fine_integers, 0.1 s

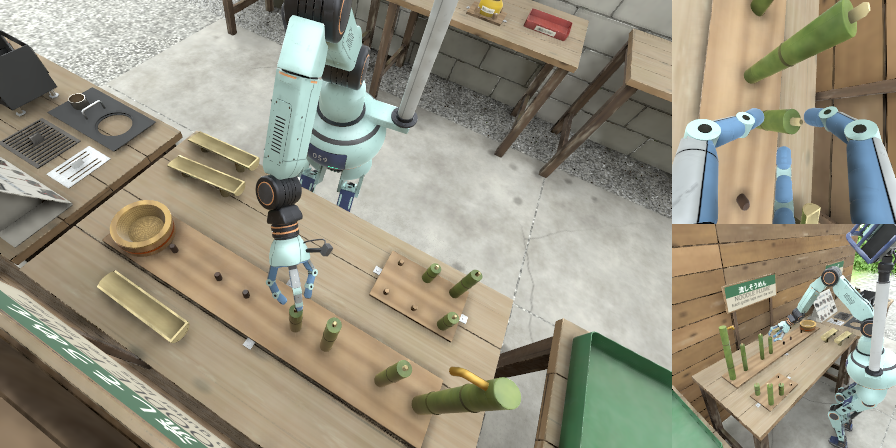R 602 121 170, 60 43 -68, 78 -51 36, 49, tips 0 -33 147, 28 16 147, -28 16 147. Base. Camera 828 215 891, -53 -9 -84, -34 93 11
60221,12140,16974,-23955,-15274,-12434,4930,0,-3268,14694,2842,1622,14686,-2825,1619,14662,0,0,0

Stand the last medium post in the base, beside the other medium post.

57211,15141,18105,-23169,-15993,-12290,5303,0,-3471,14690,3021,1744,14681,-3026,1730,14657,-10,-2,0
